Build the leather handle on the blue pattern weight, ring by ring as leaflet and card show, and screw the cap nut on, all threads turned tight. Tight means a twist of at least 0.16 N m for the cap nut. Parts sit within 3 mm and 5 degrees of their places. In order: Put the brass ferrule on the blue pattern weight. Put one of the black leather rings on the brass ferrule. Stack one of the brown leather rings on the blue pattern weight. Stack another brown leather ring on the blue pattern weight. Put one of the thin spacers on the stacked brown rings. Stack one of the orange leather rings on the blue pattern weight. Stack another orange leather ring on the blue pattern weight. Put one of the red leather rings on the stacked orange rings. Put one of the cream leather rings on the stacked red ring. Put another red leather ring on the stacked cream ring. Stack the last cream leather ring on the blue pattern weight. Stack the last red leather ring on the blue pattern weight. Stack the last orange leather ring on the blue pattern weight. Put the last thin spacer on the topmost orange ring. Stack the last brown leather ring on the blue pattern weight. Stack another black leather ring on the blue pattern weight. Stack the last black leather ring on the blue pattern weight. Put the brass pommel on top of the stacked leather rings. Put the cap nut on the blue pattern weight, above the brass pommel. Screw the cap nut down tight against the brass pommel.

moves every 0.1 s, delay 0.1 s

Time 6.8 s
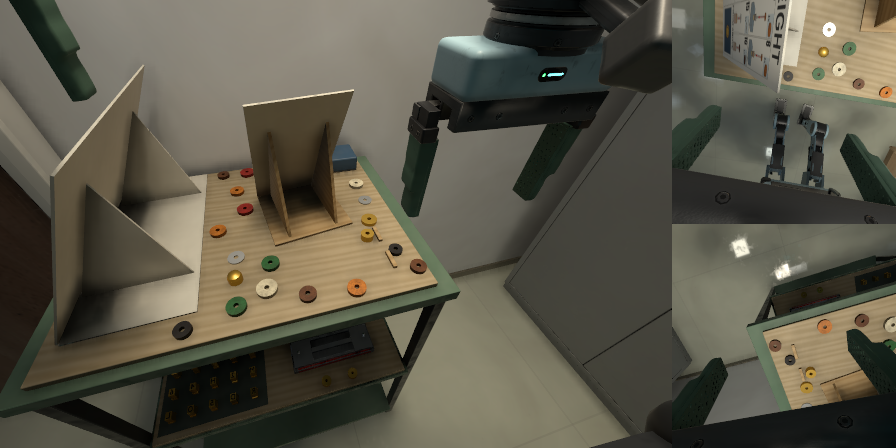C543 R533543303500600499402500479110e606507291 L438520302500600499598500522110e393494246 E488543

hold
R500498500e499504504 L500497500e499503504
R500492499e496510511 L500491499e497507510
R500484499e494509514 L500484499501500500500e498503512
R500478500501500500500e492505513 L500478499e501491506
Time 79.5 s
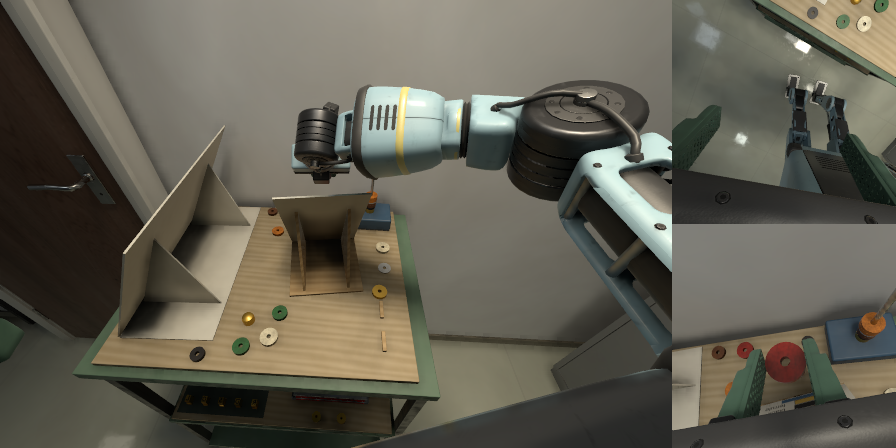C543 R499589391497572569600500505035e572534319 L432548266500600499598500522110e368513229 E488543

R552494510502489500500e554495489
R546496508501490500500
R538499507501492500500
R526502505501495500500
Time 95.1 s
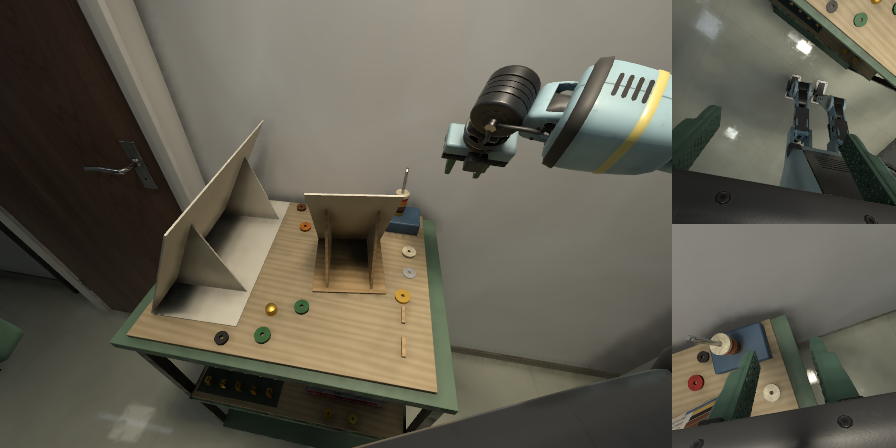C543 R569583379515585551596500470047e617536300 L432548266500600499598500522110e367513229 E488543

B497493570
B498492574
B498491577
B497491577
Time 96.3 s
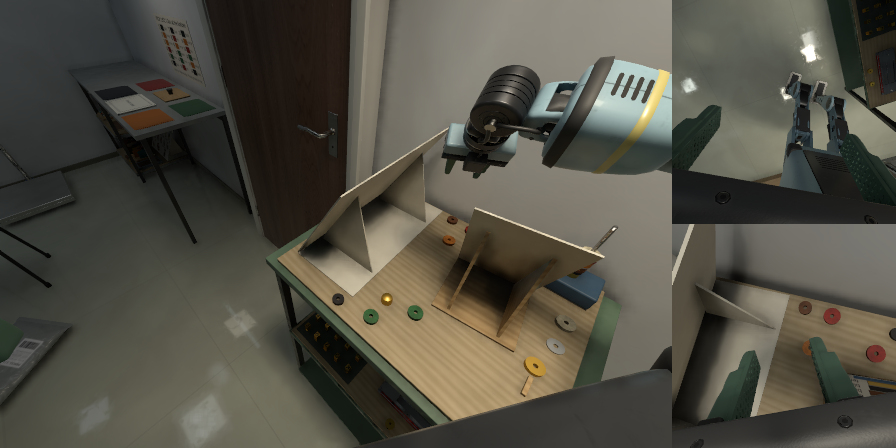C543 R569583379516585551596500470047e617537300 L432548266500600499598500522110e368513229 E488543

B499499514
hold
hold
hold
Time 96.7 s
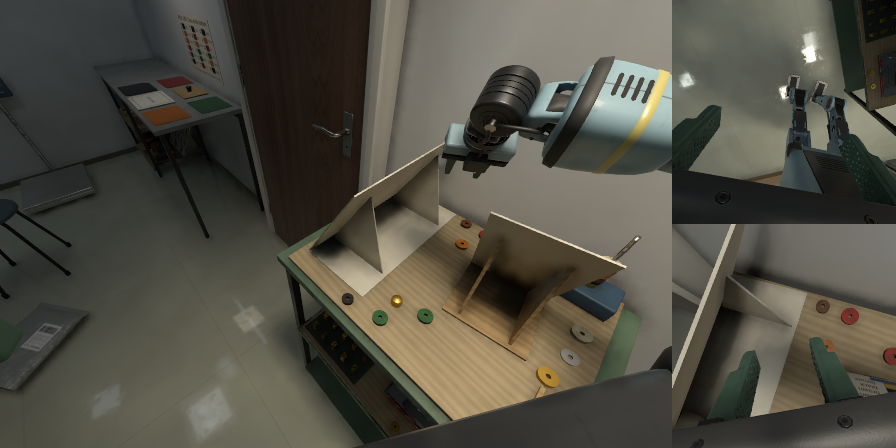C543 R569583379516585551596500470047e617537300 L432548266500600499598500522110e368513229 E488543

hold
hold
hold
E499500
E483501
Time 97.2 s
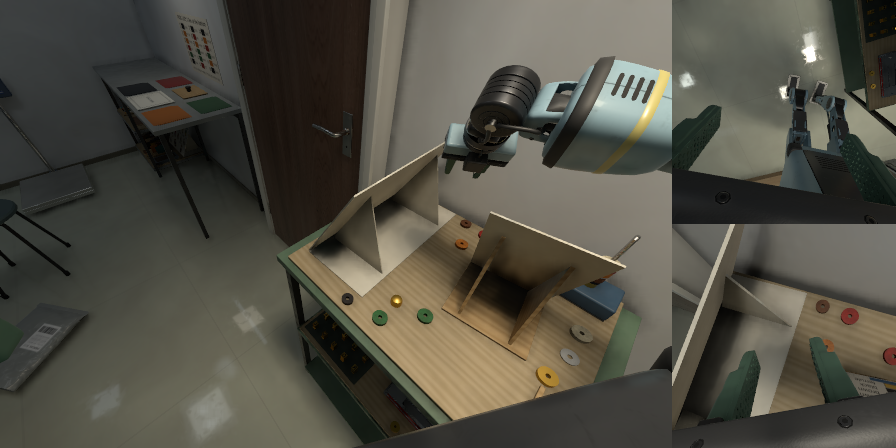C543 R569583379515585551596500471047e617537300 L432548266500600499598500522110e368513229 E488543

E454504
E421506
E399508
E394508
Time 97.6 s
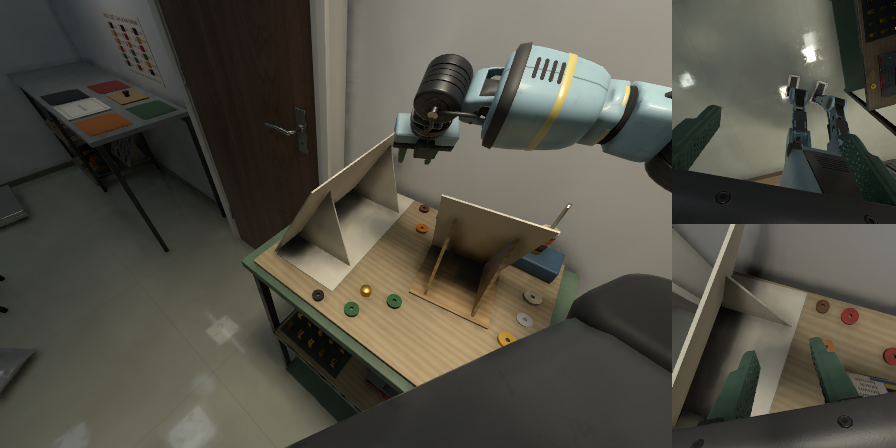C544 R526583392501585553600500497047e594536329 L424547246500600499588500547110e373513193 E472544

E411507
E443505
hold
hold
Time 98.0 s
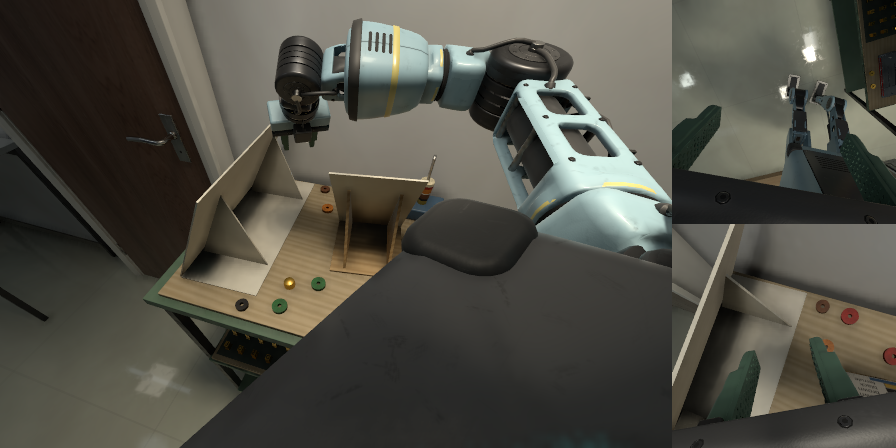C546 R475582392485585551596500528047e559536353 L423547222500600499570500572110e390512156 E455545

hold
hold
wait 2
R504508505500502500500
R509517510500504500500
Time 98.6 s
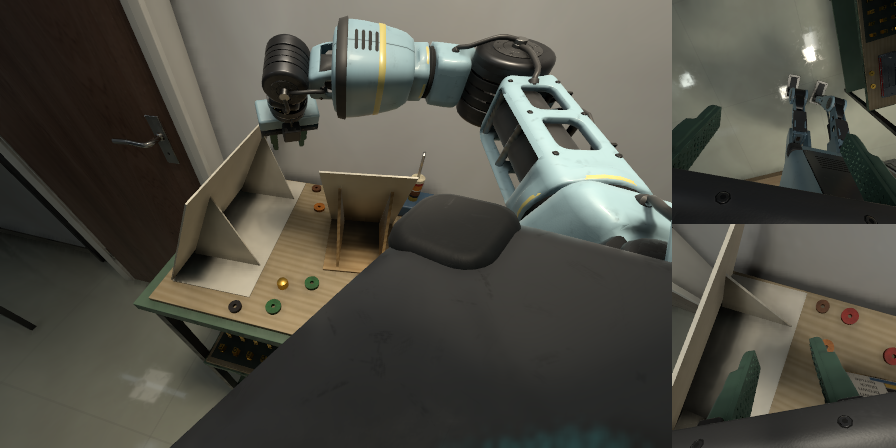C546 R474582392484585551596500529047e558536353 L423547222500600499569500572110e391512155 E454546

R515528516500506500500
R519534521500508500500
R522539523500509500500
R522540524500509500500
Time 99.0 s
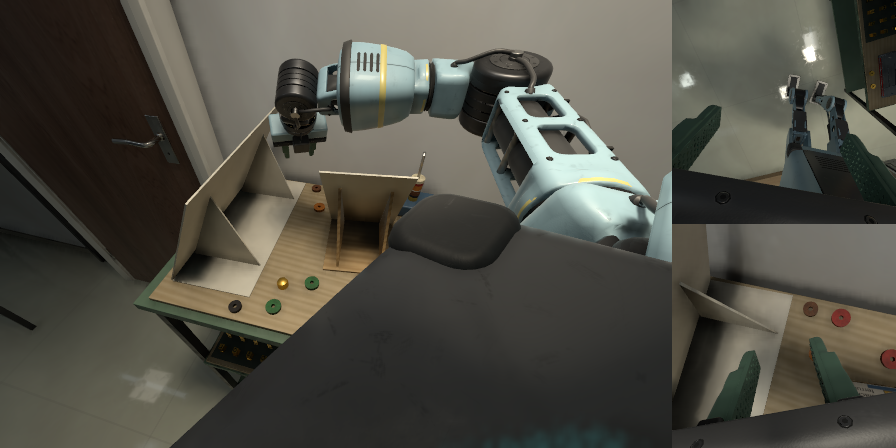C546 R481595400490585552598500519047e561542354 L423547222500600499569500572110e391512155 E454546

R522541524500509500500
R523541524500509500500e500512500
R523541524500509500500e498511500
R522540523501509500500
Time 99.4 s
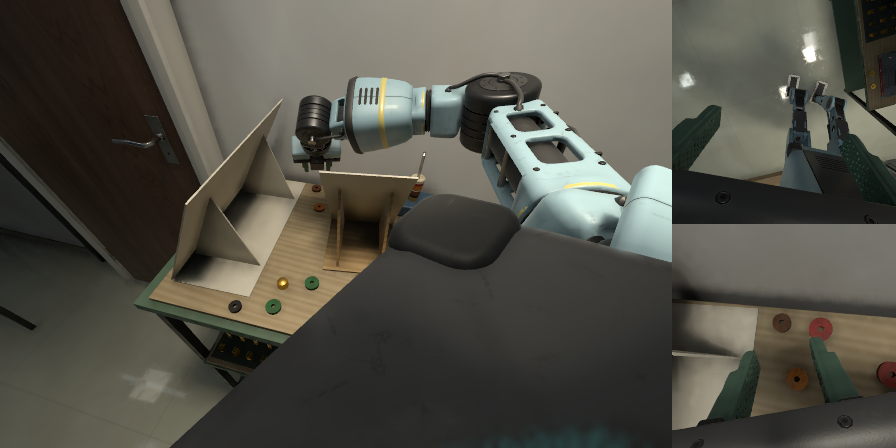C546 R491613410498585552600500505047e561548354 L423547222500600499569500572110e391512155 E454546

R520537521500508500500
R517531518500507500500
R512522513500505500500
R507514508500503500500
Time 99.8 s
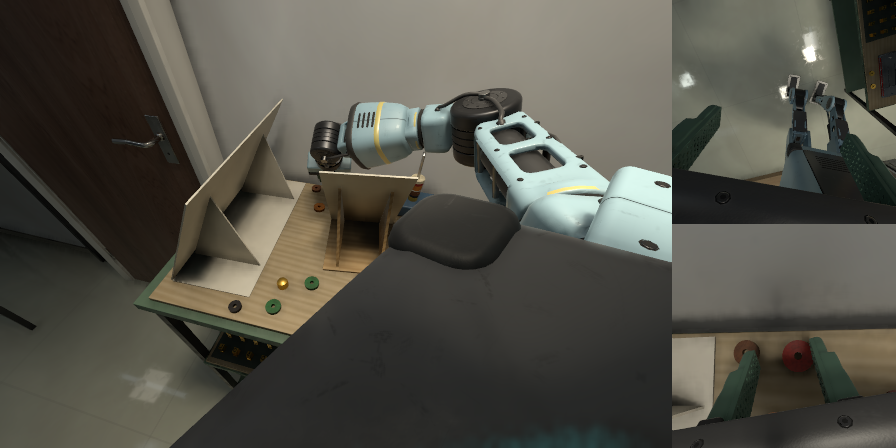C546 R499628419504585552600500493047e558554354 L423547222500600499569500572110e391512155 E454546

R504506504
hold
hold
hold
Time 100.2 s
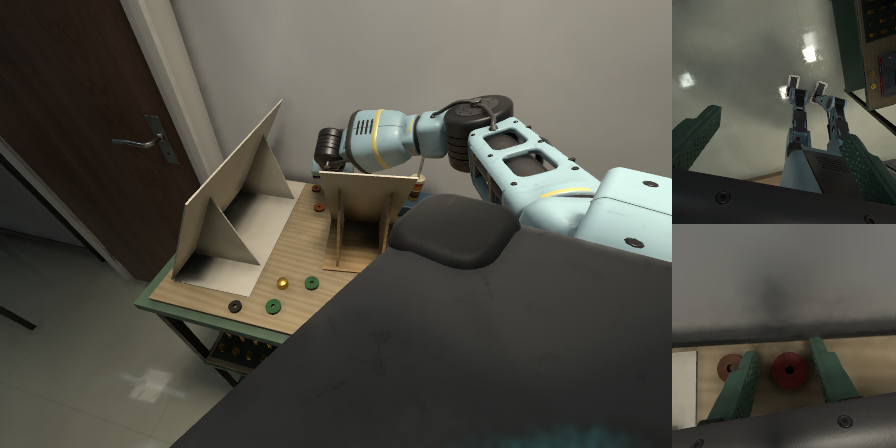C546 R500631421505585552600500491047e558555354 L423547222500600499569500572110e391512155 E454546

R500503496
R500507493
R500511495
R500511499501501500500
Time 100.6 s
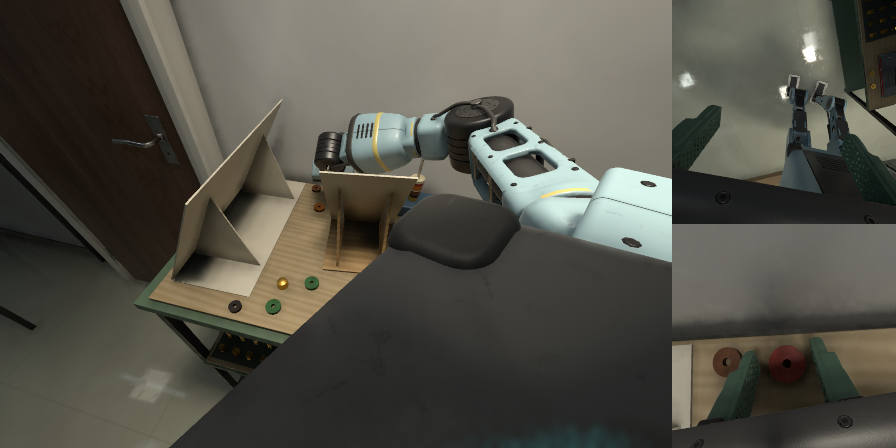C546 R500634419505585552600500491047e558556354 L423547222500600499569500572110e390512155 E454546

R500509500
R500506500500500500500
R500503500
hold
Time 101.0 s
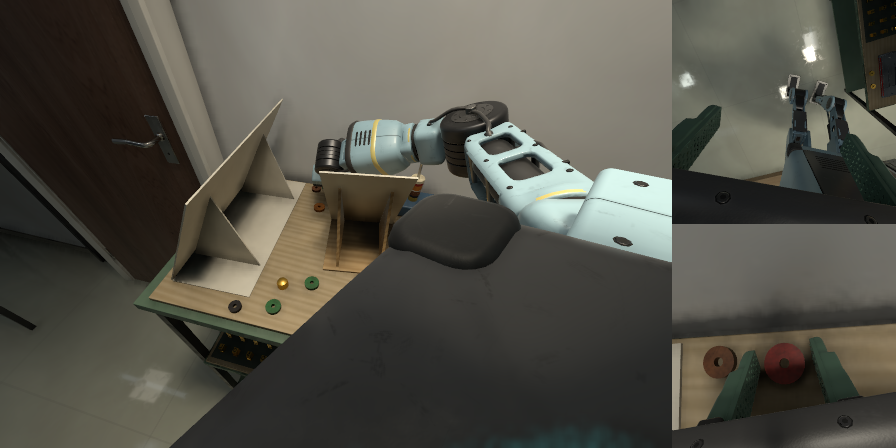C546 R500637419505585553600500490047e557557354 L423547222500600499569500572110e391512155 E454546

hold
R499500500500500500484
hold
hold
hold
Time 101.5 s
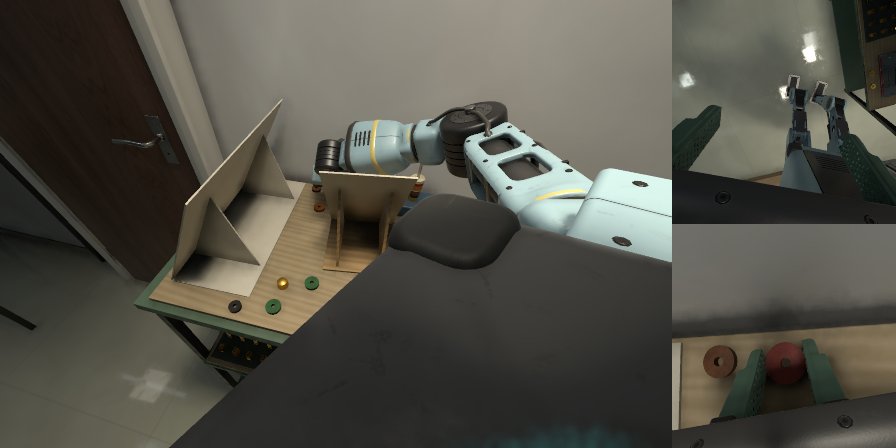C546 R500637419505585553600500490033e557557354 L423547222500600499569500572110e391512155 E454546

R500499500
R501496499500500500497
R502490499
R508481496500502500500
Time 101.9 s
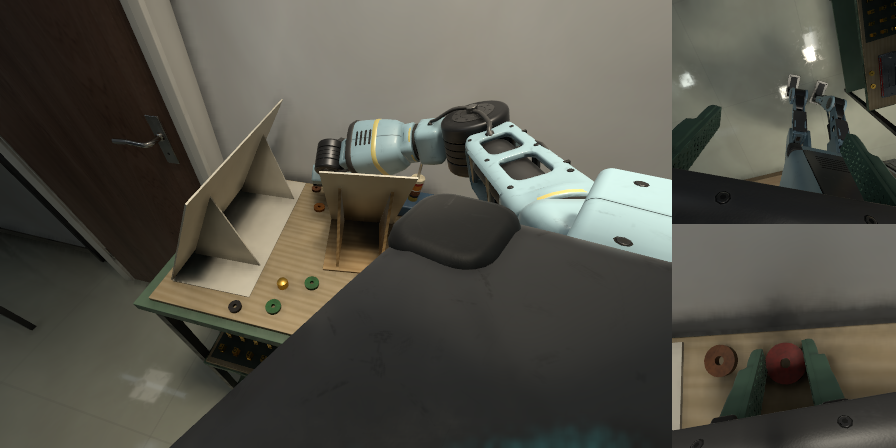C546 R500635418505585553600500491033e558556354 L423547222500600499569500572110e391512155 E454546

R517473492500504500500
R527467488500506500500e531482496
R535464484500507500500
R538463482500508500500
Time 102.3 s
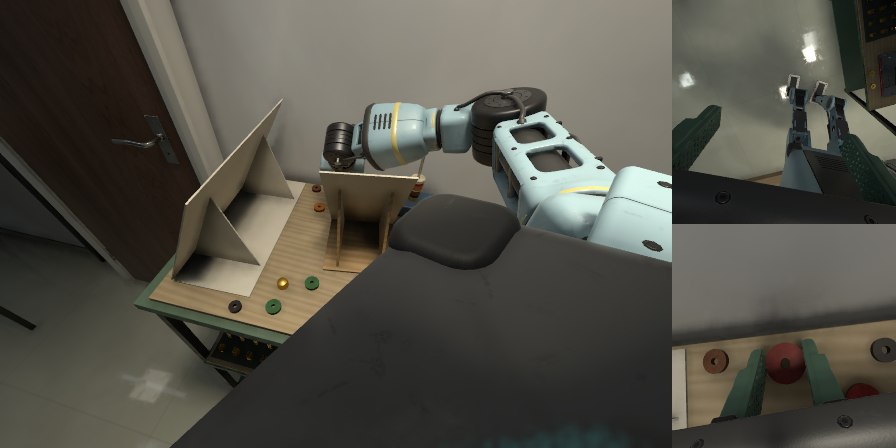C546 R511621413509585553598500483033e571550352 L423547222500600499569500572110e391512155 E454546

R539462482499509500500
R539462481499509500500
R539463481500508500500
R539464481500508499500
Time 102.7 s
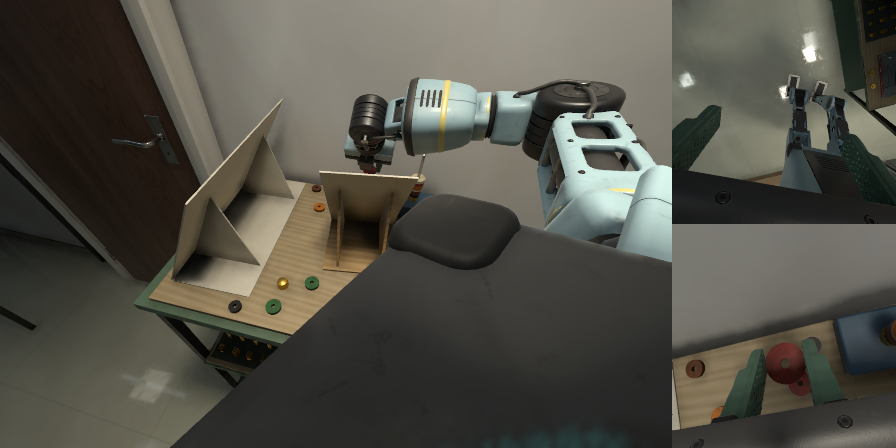C546 R528604405515585551596501471033e589546345 L423547222500600499569500572110e391512155 E454546

R540464481499509499500
R539465481499509500500
R538467481500508500500
R531477485500507499500
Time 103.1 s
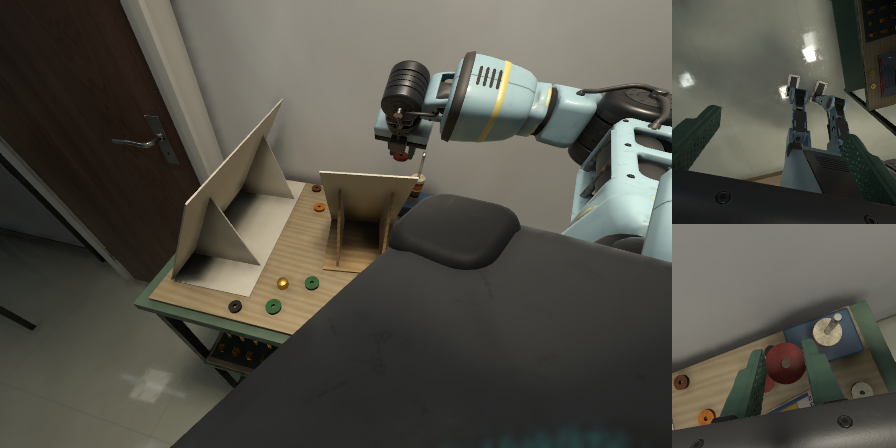C546 R545589397521585549591501459033e602546336 L423547222500600499569500572110e391512155 E454546

R523489489499505499500
R513497494499503500500
R507500497500502500500
R503501499
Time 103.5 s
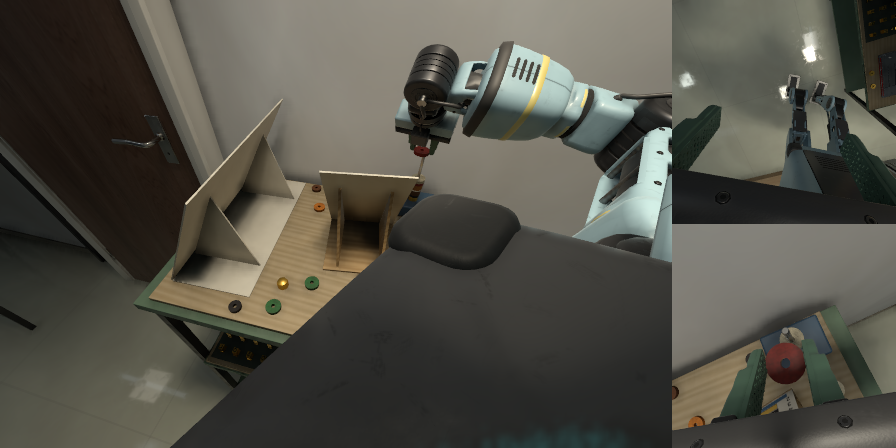C546 R552586393524585547589500454033e606547332 L423547222500600499569500572110e391512155 E454546

hold
hold
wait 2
R505502509
R510504518
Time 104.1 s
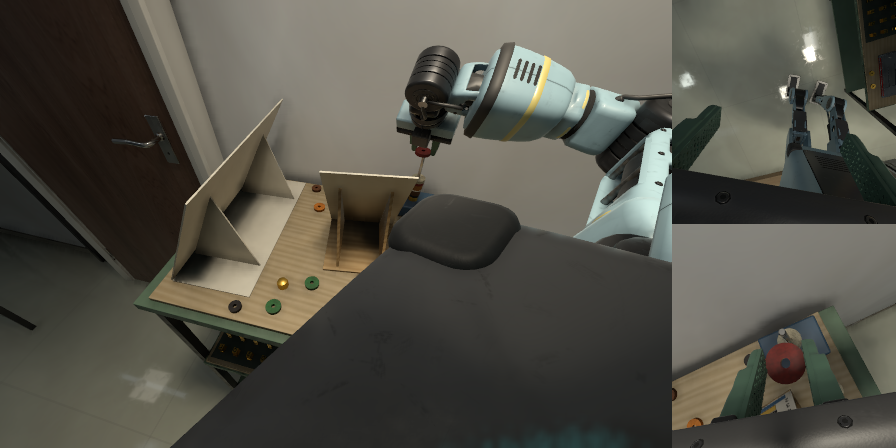C546 R552586394524585547589500454033e606547332 L423547222500600499569500572110e391512155 E454546

R510505517
R506504511
R503504505
R501503502
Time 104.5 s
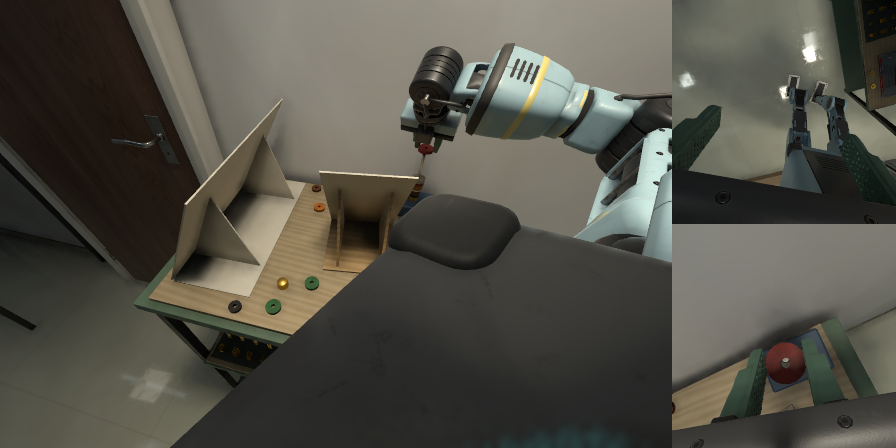C546 R556588400524585547589500454033e606547332 L423547222500600499569500572110e391512155 E454546

R500503500
R500504500
R500506500
R500510500
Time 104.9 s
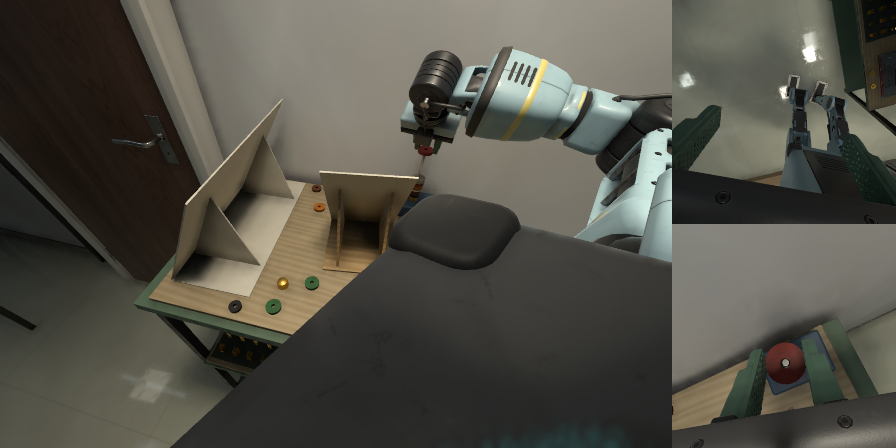C546 R556590400524585547589500454033e606547332 L423547222500600499569500572110e391512155 E454546

R500521500
R500532500
R500536500
R500534500
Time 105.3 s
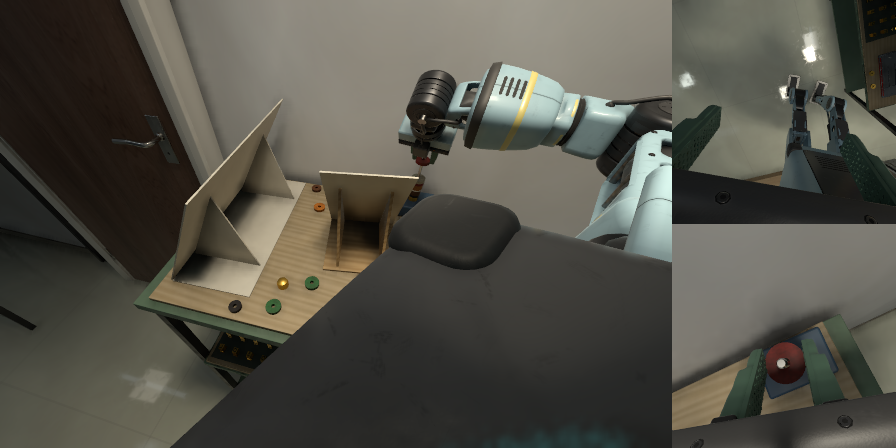C546 R556600400525585547589500454033e606548332 L423547222500600499569500572110e391512155 E454546

R500522500
R500510500500500500514
hold
hold
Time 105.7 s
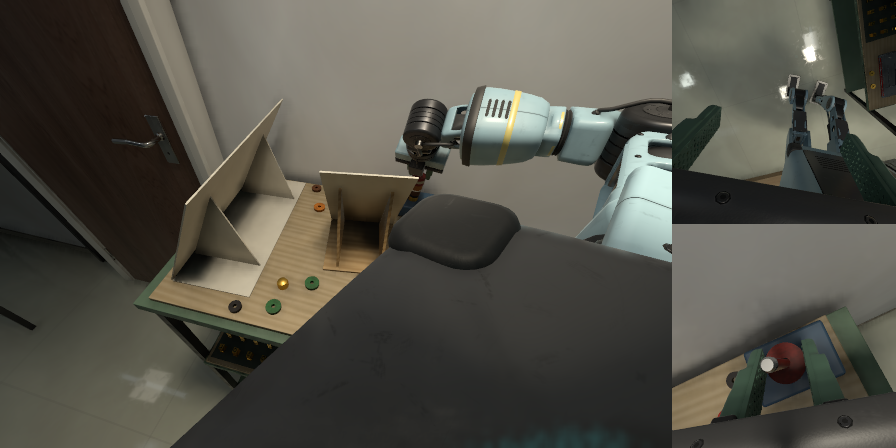C546 R556609400525585547589500454044e606548333 L423547222500600499569500572110e391512155 E454546

hold
hold
hold
R497499493500495500500
R495499487500489500500
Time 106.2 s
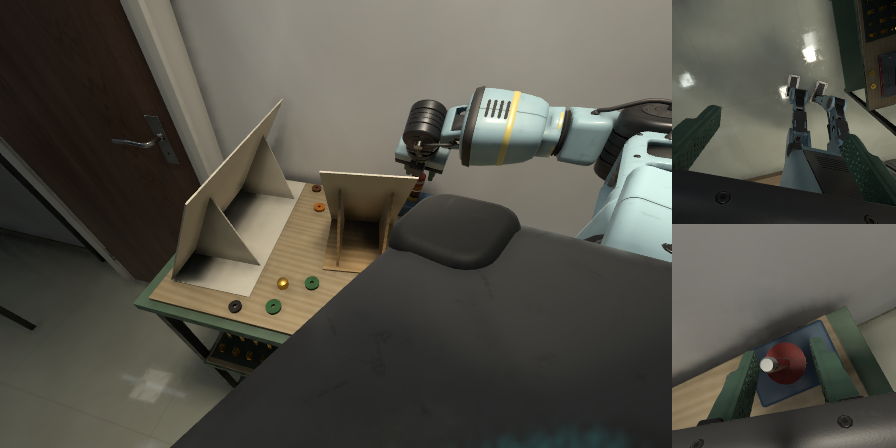C546 R555608399523585548590500457047e606548332 L423547222500600499569500572110e391512155 E454546

R496501483500485500500
R498506480500482500500
R502515476500477500500
R506523472499474500500
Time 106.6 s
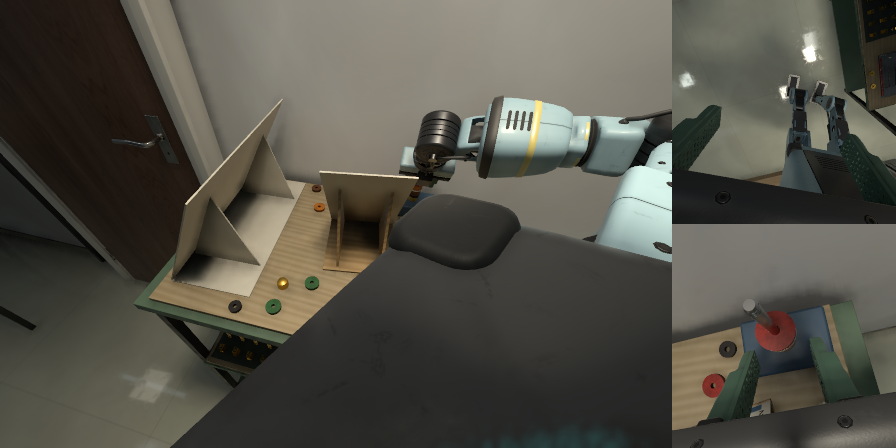C546 R555611391509585553599500483047e614548324 L423547222500600499569500572110e391512155 E454546

R506529470499472500500e523497468
R504531470500472500500e518499471
R502531473500475500500
R500528477500480500500
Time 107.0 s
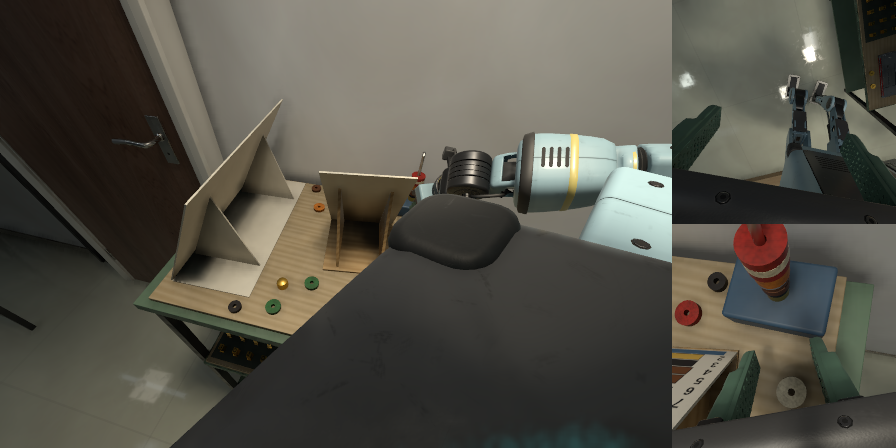C546 R557624378488585551597500523047e622546312 L423547221500600499569500572110e391512155 E454546

R499520483500485500500
R499513489500491500500
R500506495500496500500
R500502499
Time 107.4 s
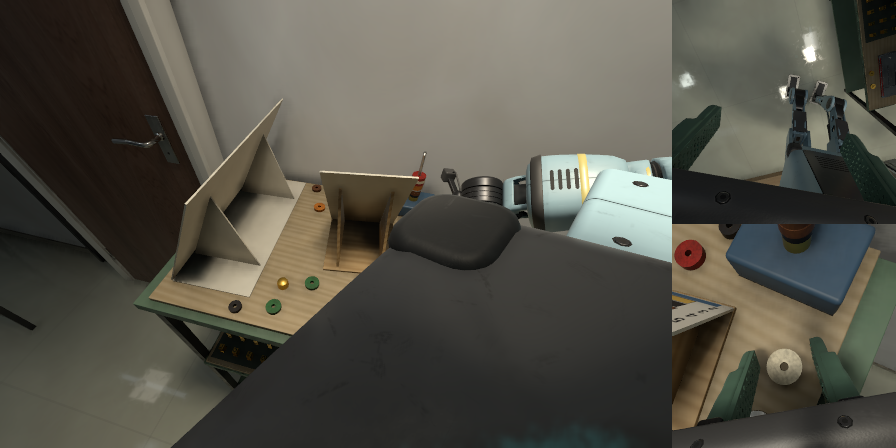C546 R556630372480585549592500538047e623545310 L423546221500600499569500572110e391512155 E454546

hold
hold
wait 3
R500500501
hold
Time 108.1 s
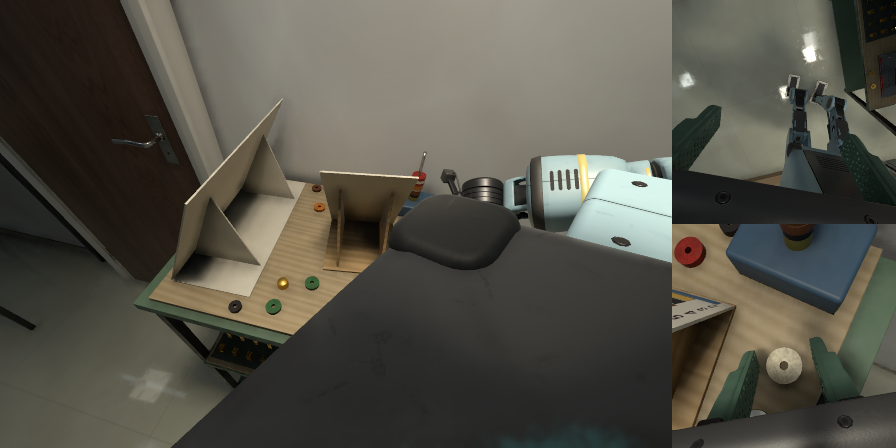C546 R556631373480585549592500538047e623545310 L423546221500600499569500572110e391512155 E454546

hold
hold
R499503498
R498506496
R498509497
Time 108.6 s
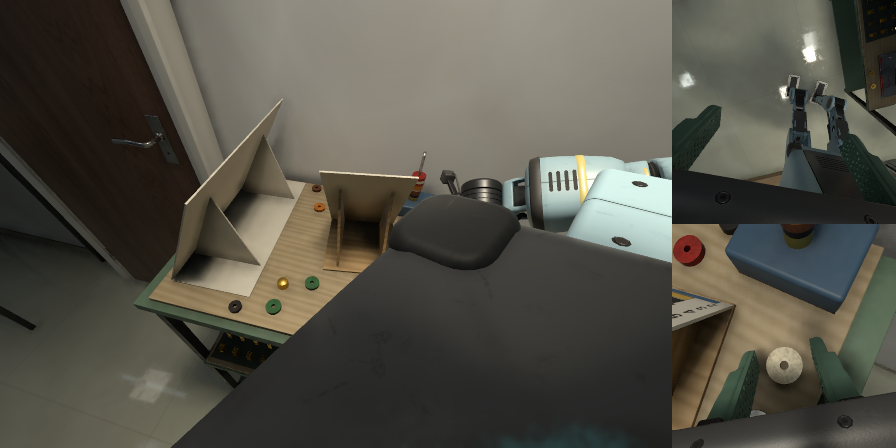C546 R556632372480585549592500538047e623546311 L423546221500600499569500572110e391512155 E454546

R499511499
R500509501
R500506501
hold
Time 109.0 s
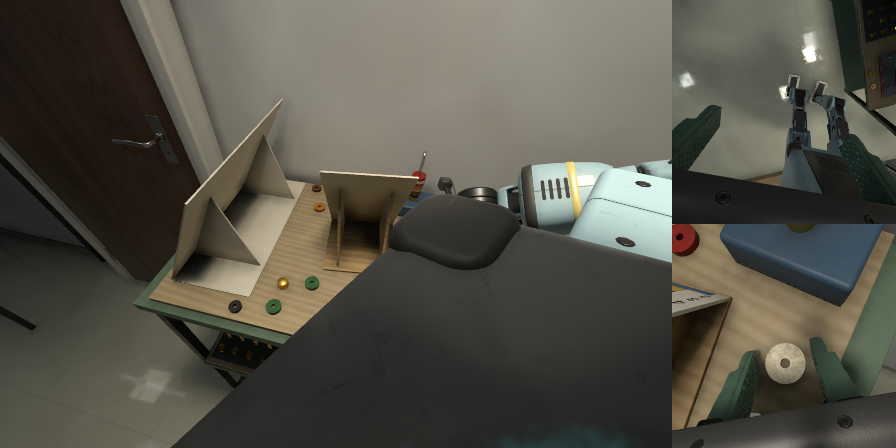C546 R556636372480585549592500538047e622547312 L423546221500600499569500572110e391512155 E454546

hold
R500500500500500500483
hold
hold
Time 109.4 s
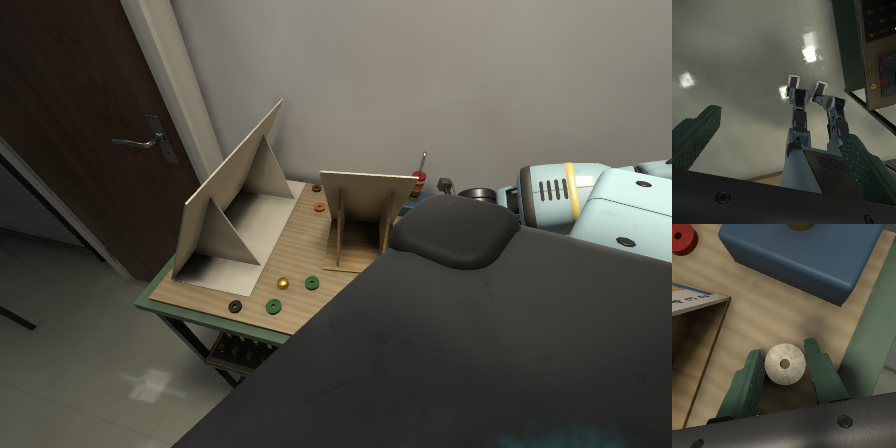C546 R556636372480585549592500538033e622547313 L423546221500600499569500572110e391512155 E454546

hold
R501499500
R501494500
R500487501
R499474507500504501500
